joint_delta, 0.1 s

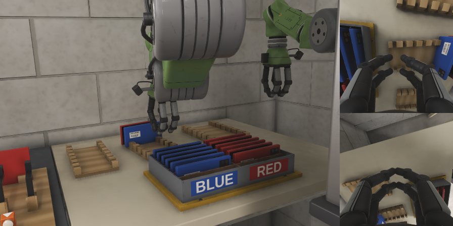R joints 19 -20 92 38 124 143 -62, 472 -334 171, 0 0 -100, -98 22 0, 0, tips 18 -8 143, 18 4 144, -18 5 143, -18 -6 143. L joints -19 -8 60 59 46 -132 -111, 515 62 103, 11 1 -99, 99 5 11, 16, tips 18 16 147, 18 -16 147, -18 -15 146, -18 16 146. Torso joints 790. Base. Camera -270 391 317, 89 -40 -20, -42 -91 -4

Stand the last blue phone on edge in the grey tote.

R500500501499500501499501t500498502i500502502m500503502r500498502 L519634424417465553458499i500500500m500500500r500500499 B500500500
